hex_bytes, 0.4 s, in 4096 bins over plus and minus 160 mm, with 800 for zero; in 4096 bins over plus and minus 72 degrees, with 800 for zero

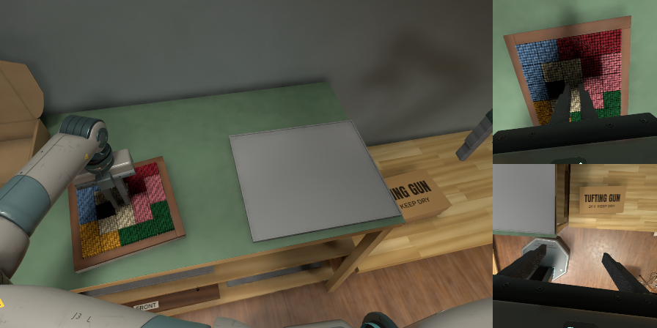R 565 544 448, 0 100 0, 99 0 13, 128. L -299 755 425, 0 100 0, 93 0 37, 18. Base. Camera 813, 3 81 59, 100 -4 0

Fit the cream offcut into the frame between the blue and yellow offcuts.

800800800800800800000747A5B4FD80180980669F800800800
